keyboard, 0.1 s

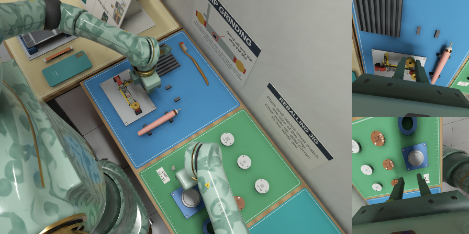R 83 873 166, 1 100 0, -84 1 -54, 34. L -63 922 471, 0 100 0, 49 0 -87, 24. Base. Camera 990, 3 93 37, 100 -3 0

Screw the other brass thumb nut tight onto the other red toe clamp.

L> a17 w7 q8 x24
